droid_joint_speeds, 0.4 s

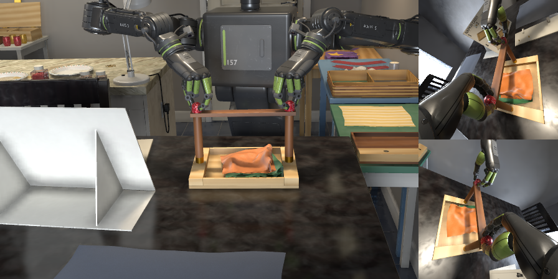R joints 110 39 -101 101 111 -51 -10, 473 -50 1100, 2 1 -100, 37 93 2, 15, tips 14 31 123, 24 58 125, 5 64 124, -10 43 56, -22 42 51. L joints 94 64 -78 121 88 -66 18, 431 179 1098, 3 -1 -100, -74 67 -3, 16, tips 14 -32 123, 24 -61 124, 5 -64 123, -10 -43 56, -22 -42 51. Torso joints 447. Base. Camera 1694 335 1482, -90 -26 -35, -27 96 -4

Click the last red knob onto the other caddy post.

[0.04, 0.00, 0.04, -0.01, 0.03, -0.05, 0.01, 1.00, 0.002, 0.014, -0.007, -0.002, -0.008, -0.005, 0.000, -0.007, -0.002, 0.000, 0.000, 0.000, 0.000, 0.000, 0.000, 0.05, -0.01, 0.04, -0.01, 0.06, -0.06, 0.00, 0.99, 0.000, 0.000, 0.000, 0.000, 0.000, 0.000, 0.000, 0.000, 0.000, 0.000, 0.000, 0.000, 0.000, 0.000, 0.000, 0.000, 0.000, 0.000, 0.000]
